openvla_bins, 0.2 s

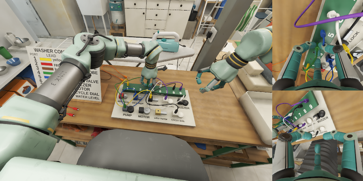R 307 -13 517, -31 57 76, 37 81 -45, 33, tips 0 -25 133, 21 12 133, -22 12 133. L 74 -39 700, -1 61 79, 68 58 -44, 7, tips 0 11 146, 10 -7 146, -11 -6 146. Base. Camera 1406, 0 -63 -78

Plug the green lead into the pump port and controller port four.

128 128 128 128 128 128 60 128 128 128 128 128 128 128 128 128 128 129 129 128 128 128 40 128 125 125 124 130 122 132 130 122 128 128 128
